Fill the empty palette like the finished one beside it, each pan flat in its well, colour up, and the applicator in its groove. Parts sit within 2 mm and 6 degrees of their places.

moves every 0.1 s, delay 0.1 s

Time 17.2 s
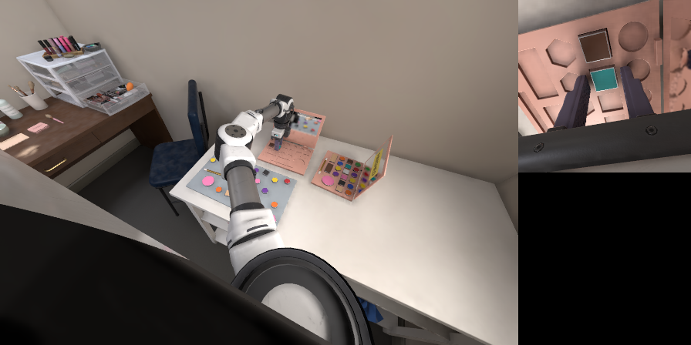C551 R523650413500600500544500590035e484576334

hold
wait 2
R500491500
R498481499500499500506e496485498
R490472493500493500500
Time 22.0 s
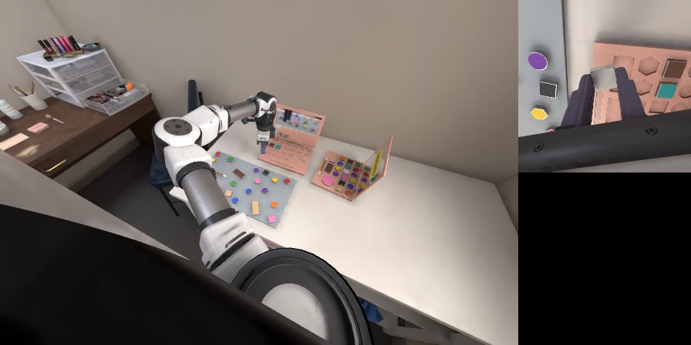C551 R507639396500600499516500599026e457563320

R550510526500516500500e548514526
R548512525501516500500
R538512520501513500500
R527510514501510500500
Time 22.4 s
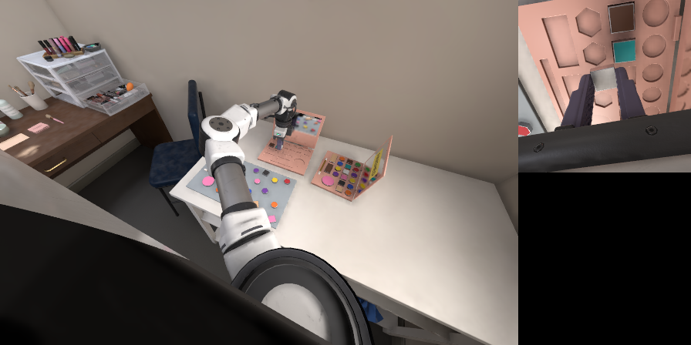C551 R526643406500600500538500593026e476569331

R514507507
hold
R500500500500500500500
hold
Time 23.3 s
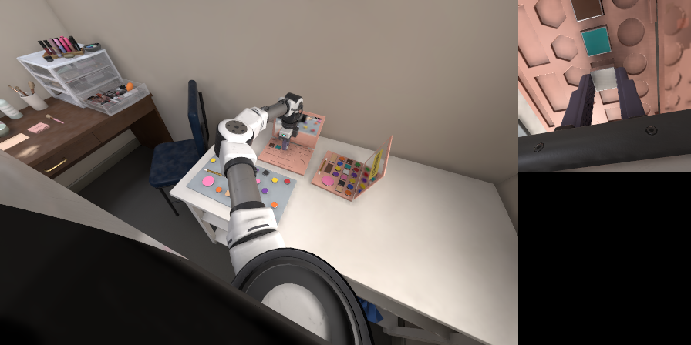C551 R532648409500600500544500590026e484574334

R500504500
hold
hold
hold
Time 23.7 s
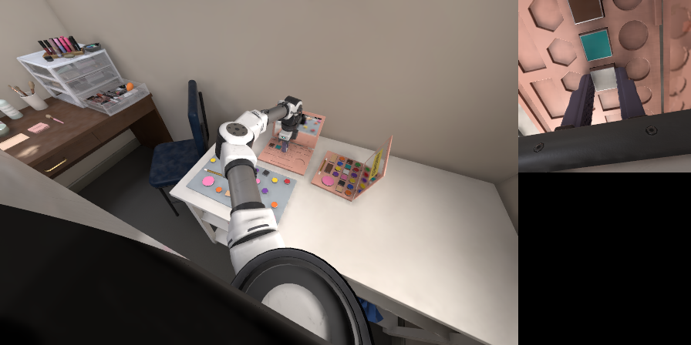C551 R531650409500600500544500590026e484575334

R500500500
R500500500500500500510
R500500500500500500505
hold
R500500500
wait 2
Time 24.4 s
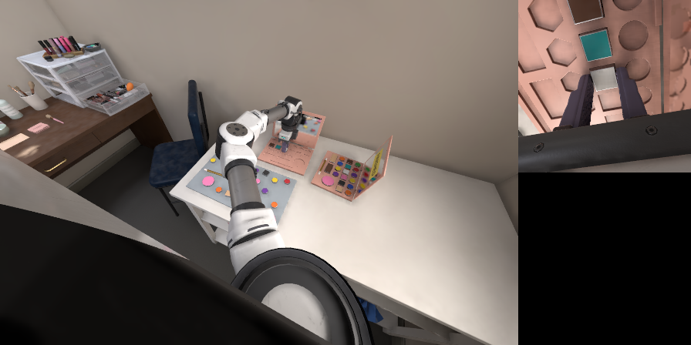C551 R531650409500600500544500590031e484575334

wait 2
R500491500
R499481498500501500506
R497473487500506500500e484479494
R494472472500512500500
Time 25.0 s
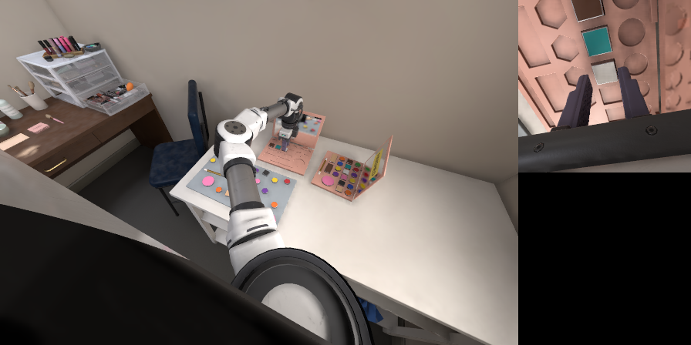C551 R531645408500600500545500589031e484574334

R490480457500516500500
R488490448500516500500e454482478
R487497443500516499500e455485476
R487498442500516499500e458486474
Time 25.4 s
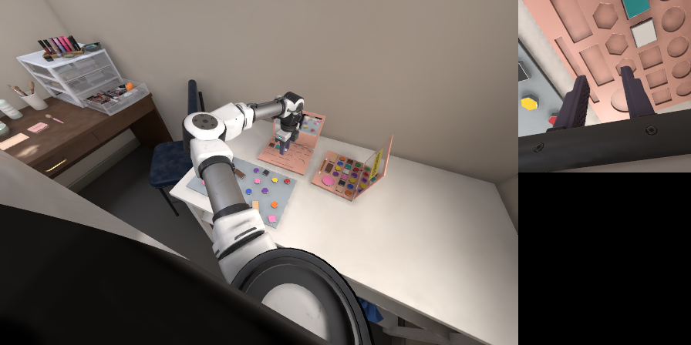C551 R527639391500600501562500578037e469565328

R487499441500516500500e461489473
R487500442500516500500e467490474
R487501442499516500500e469490473
R487502442499516500500e470492472
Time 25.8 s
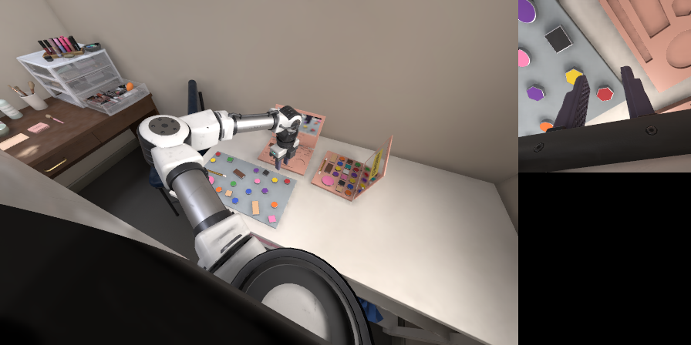C551 R522639367500600501578500563037e453559317

R487503442500515500500e471495471
R487504442500515500500e474495471
R487505442499516500500e475494470
R488505442499516500500e477494470
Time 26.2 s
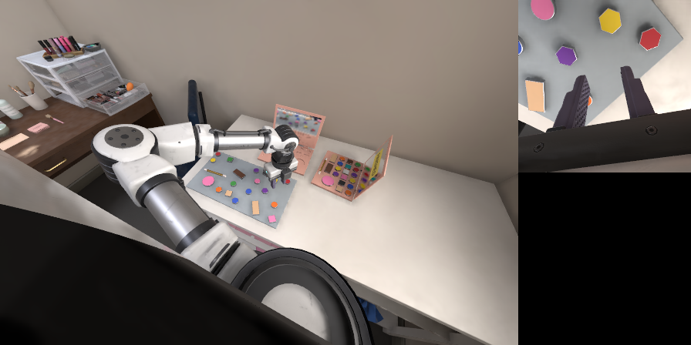C551 R517641344500600501589500545037e442557306

R487507443500515500500e480495470
R488509445500515500500
R490510455499512500500
R493510468499509500500
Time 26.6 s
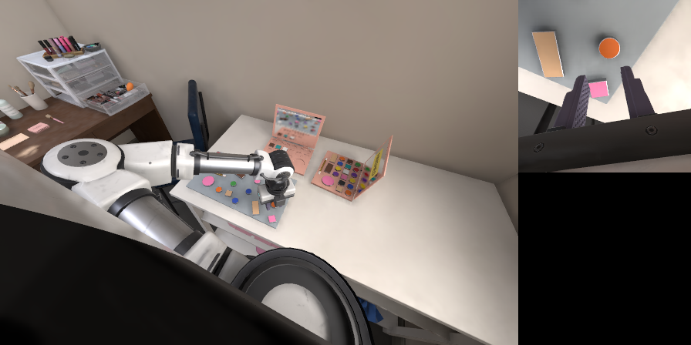C551 R512644321500600501597500525037e433555294

R497507484500505500500
R499503494500502500500
R500500499
hold
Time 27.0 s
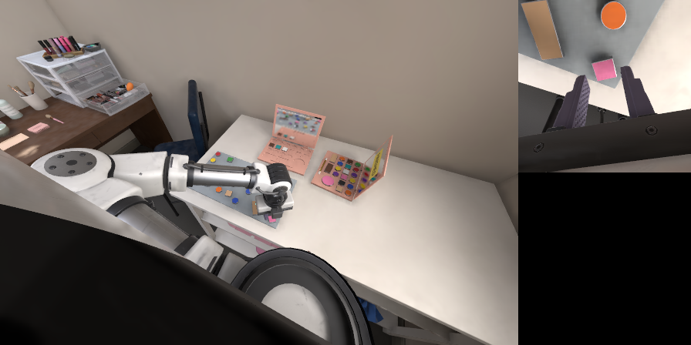C551 R511646315500600500598500519037e431556289

hold
R500507501
R500513501500499500500
R501515500
R501512500
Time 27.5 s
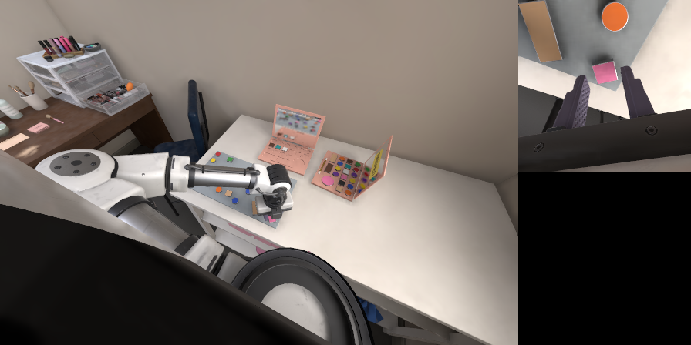C551 R511649315500600500598500519037e431557290

hold
R500502500
hold
R500500500500500500487
hold
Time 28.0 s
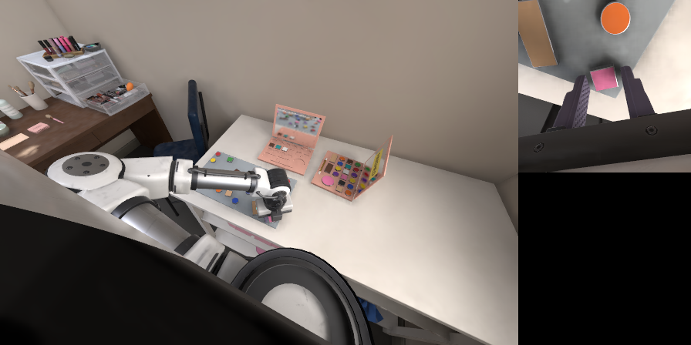C551 R511652315500600500598500520037e431560291

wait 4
R500500500500500500497
hold
hold
R499491500500500500495e501490497
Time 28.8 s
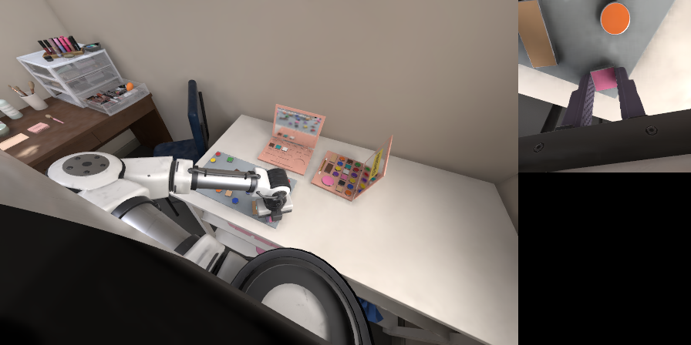C551 R511652315500600500598500520026e431560291

R500481502500499500500
R503474513500493500500
R508473526500487500500
R513481541499484500500e515494522
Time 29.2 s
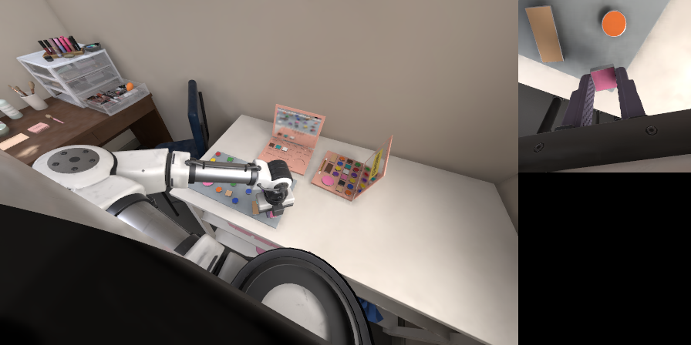C551 R512644319500600500597500526026e431555291

R516491550499485500500e520501531
R518497555500485500500e524506535
R518498555500485500500e524507533
R518499555500485500500e526506532
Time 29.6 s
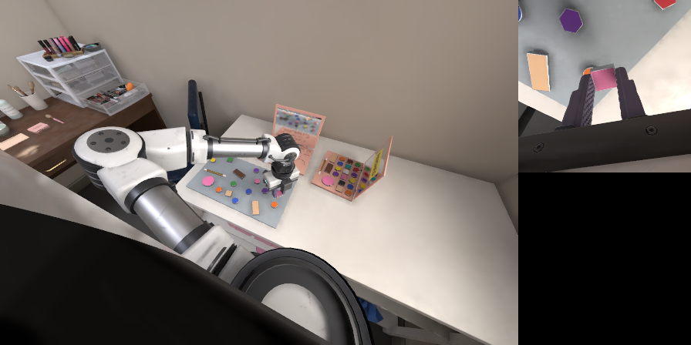C551 R518640339500600499589501546026e439555301

R518500555500485500500e527506530
R518501556501484500500e528510529
R517502555501484500500e530511528
R517503555500485500500e532510527
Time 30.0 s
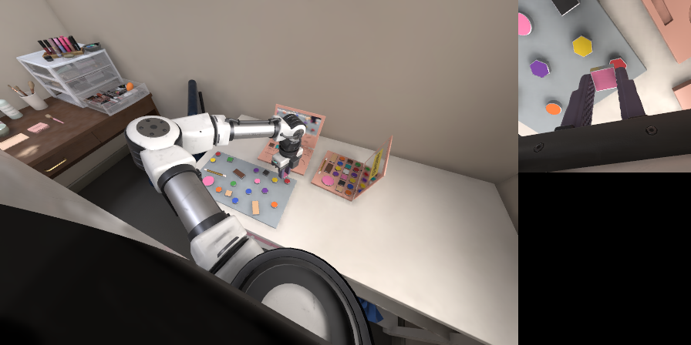C551 R525639361500600499577500564026e450558314

R517504555500485500500e536511527
R518505555500485500500e537513525
R517506555501485500500e540513524
R517508555501485501500
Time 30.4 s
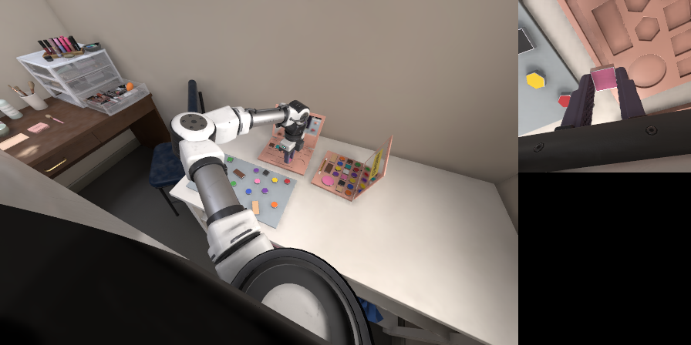C551 R533641383500600499562501579026e464563325

R516511552501485501500
R513512542501488501500
R509511530501491500500
R504507516501495500500
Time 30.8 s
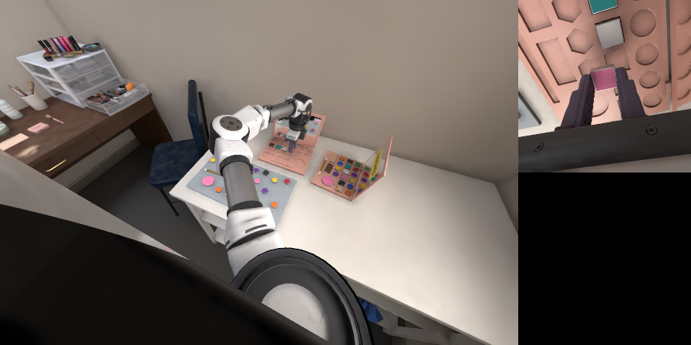C551 R538644402500600499546501589026e482570333

R501503507
hold
hold
hold
R500506500
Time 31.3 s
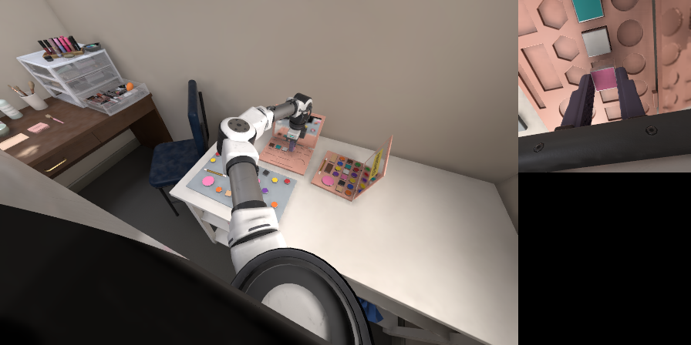C551 R539645405500600500544500590026e486572334

R501512500
R501514500e503505501
R500509500e502502501
R500504500
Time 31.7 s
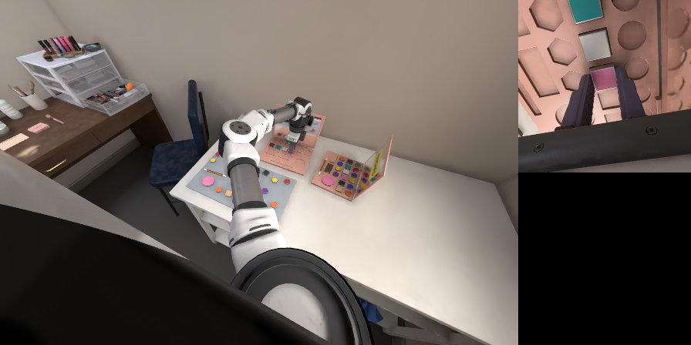C551 R540650405500600500544500590026e486574335

hold
hold
R500500500500499500510
R500500500500499500505
hold
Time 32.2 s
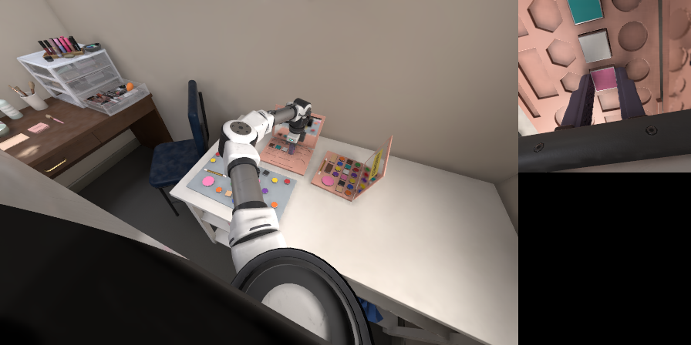C551 R540650405500600500543500590026e487574335

hold
hold
hold
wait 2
R500491500
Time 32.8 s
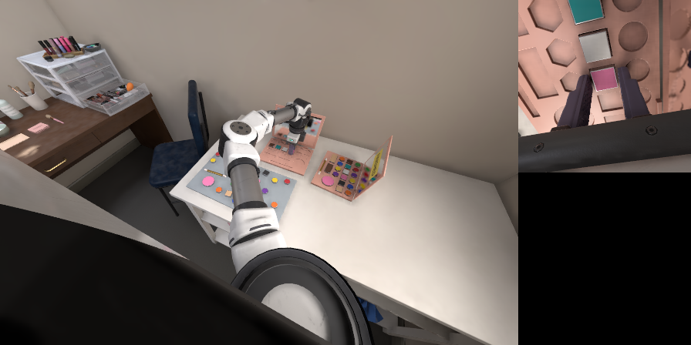C551 R540650405500600500543500590031e487574335

R498481498500501500506
R490472490500503500500
R479472479500504500500e467476488
R469481468500505500500e455477482
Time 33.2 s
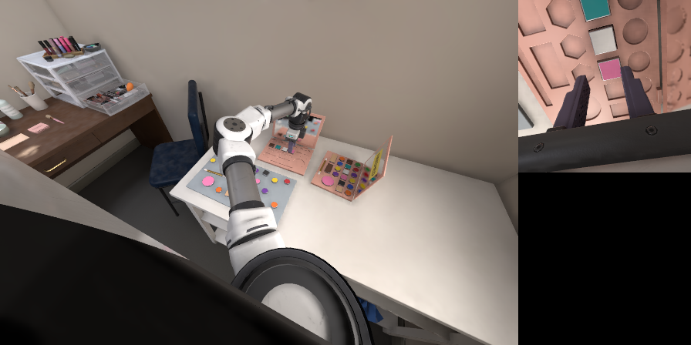C551 R537643403500600500545500589037e484571334

R463492461500505499500e448482476
R460502458499505499500
R460506457499505500500
R460511457500505500500e455495469
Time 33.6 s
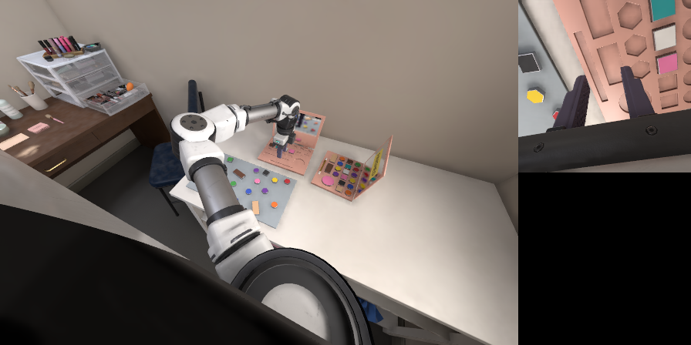C551 R522640387500600500551500586037e464563325

R462513459500505500500e459495468
R468513466500504500500e468498473
R478511476499503500500e479500481
R489507487499502500500e489502490
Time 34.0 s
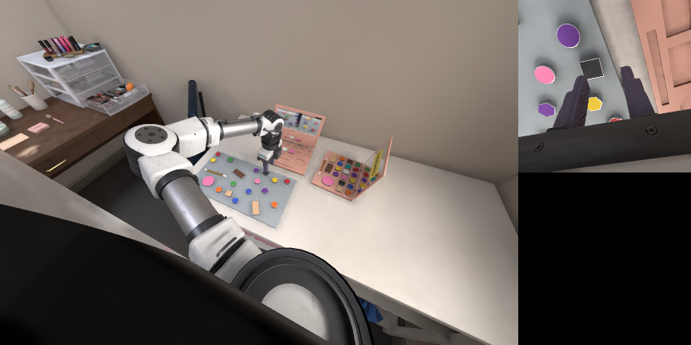C551 R508645372500600501556499583037e448562313

R496503495e496501496
hold
hold
hold
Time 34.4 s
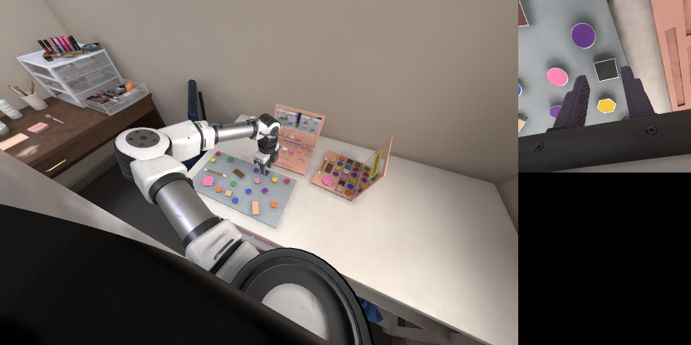C551 R506646370500600500557500582037e445562310

R500506501
R500511502
R501513502500499500500
R500510501
R500506500
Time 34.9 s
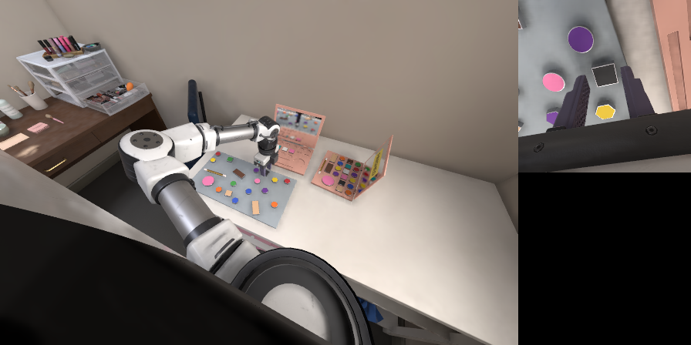C551 R506649370500600500557500582037e445564311

R500503500
hold
R500500500500500500487
hold
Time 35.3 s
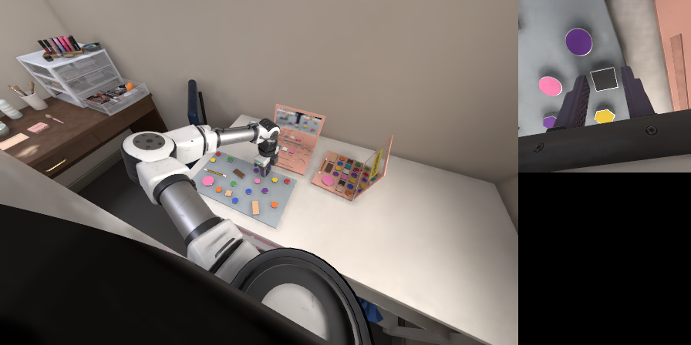C551 R506651370500600500557500582037e445565311

hold
hold
hold
hold
R500491500500500500495
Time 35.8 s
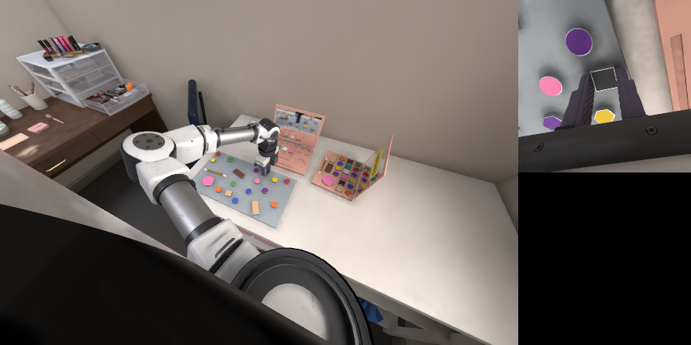C551 R506651370500600500557500582026e445565311

R501481501
R508473507500499500500e506486503
R518473514500497500500e516486512
R530481522500496500500e526494522
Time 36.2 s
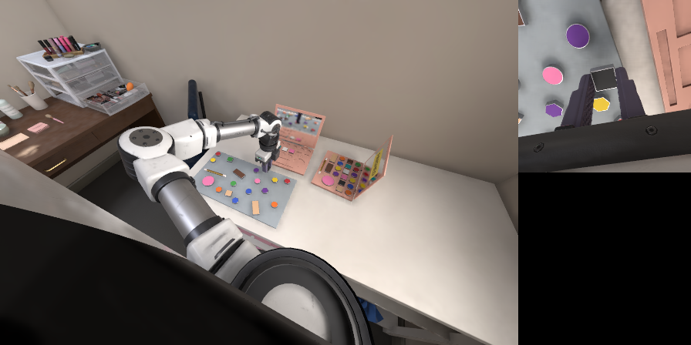C551 R509643372500600500556500583026e446562311

R538491527500496500500e534502528
R541499530500496500500e539507530
R542502531500496500500e542509529
R542504531500496500500e544511527
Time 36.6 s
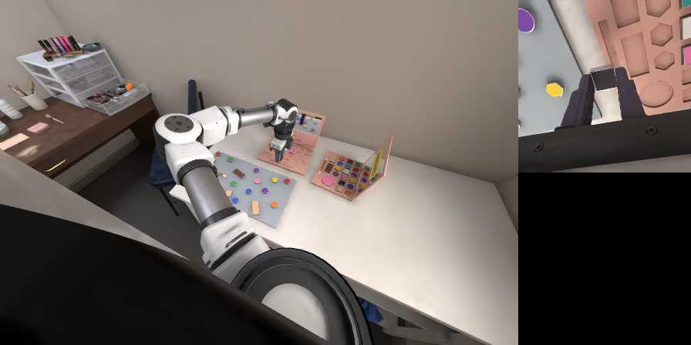C551 R523639383500600500551500586026e458561321

R541507530500496500500e545512524
R540511530500496500500e546515521
R538513528501496500500e545516518
R530512523501497500500e538514513
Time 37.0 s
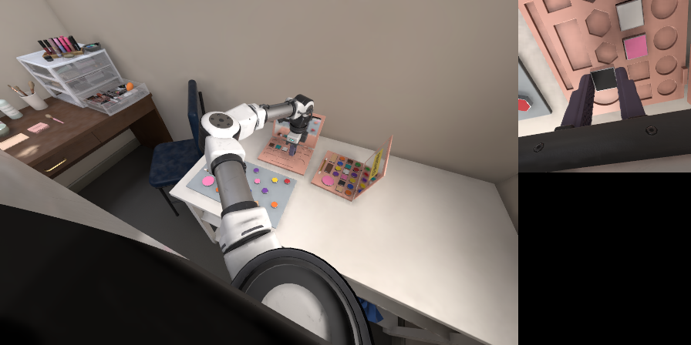C551 R540642396500600499546501589026e477566331

R521509516501498500500
R510505509
R504502503
hold
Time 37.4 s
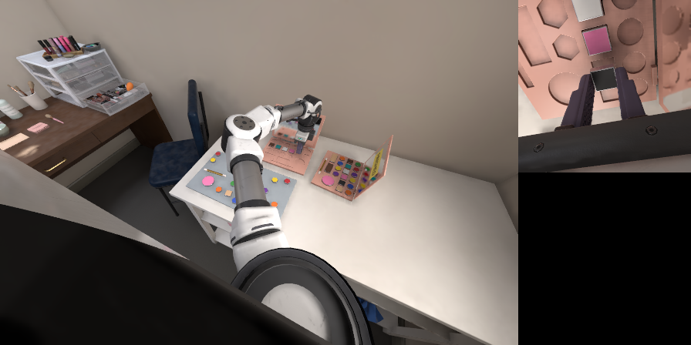C551 R548645401500600500544500590026e489571335

hold
R499506500
R500512500500499500500
R500514500
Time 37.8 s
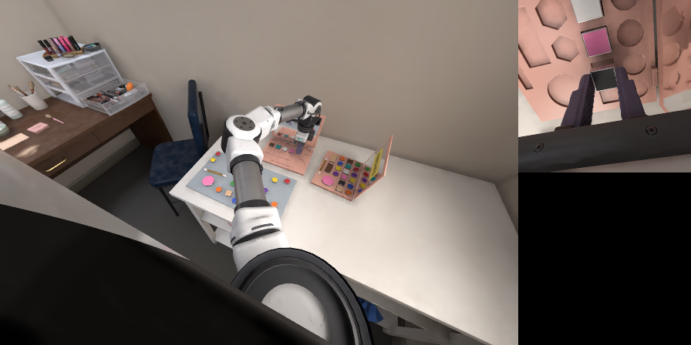C551 R547647401500600500544500590026e489571335

R501510500
hold
R500501500
hold
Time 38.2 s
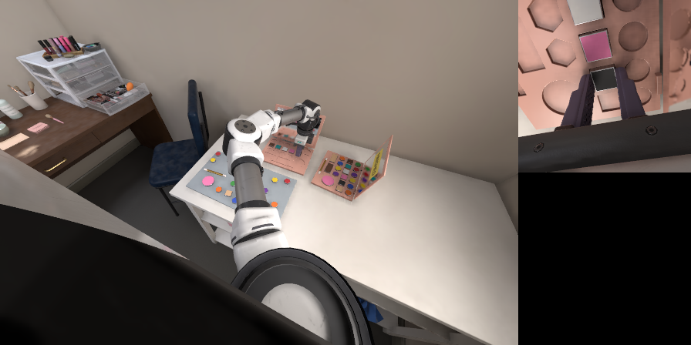C551 R548650401500600500543500590026e489574335

hold
R500500500500500500510
R500500500500500500505
hold
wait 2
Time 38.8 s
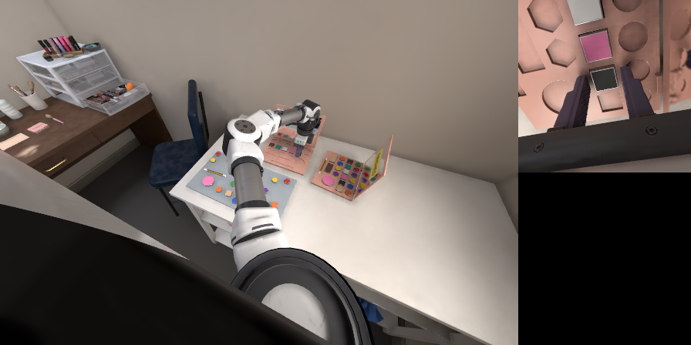C551 R548650401500600500543500590031e489574335

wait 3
R500491500
R498481499500500500506
R487473492500499500500e483479495
R475473483500498500500
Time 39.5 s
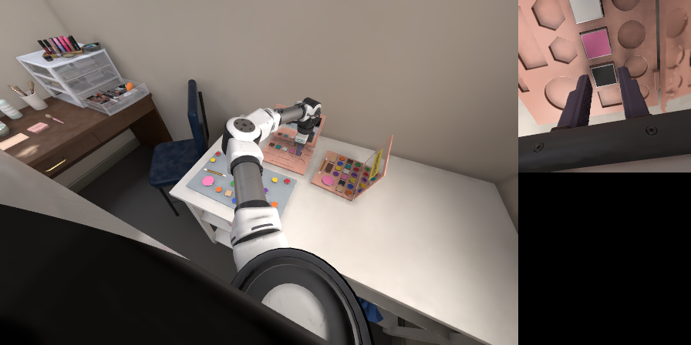C551 R547646401500600500543500590031e489572335

R462480474500497500500
R455491468500497500500
R451497465500497500500e446485473
R451498464500497500500e449486470
